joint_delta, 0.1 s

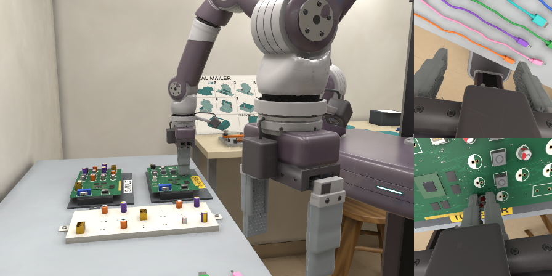R joints 60 23 29 103 0 25 -43, 240 -497 27, 0 0 -100, -29 -96 0, 10. L joints -6 15 20 102 0 43 6, 429 149 132, 0 0 -100, 0 -100 0, 94. Torso joints 655. Base. Camera 687 447 319, -47 -86 -19, -88 48 0

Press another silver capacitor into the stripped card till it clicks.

R501501500499500501499514 B500500500
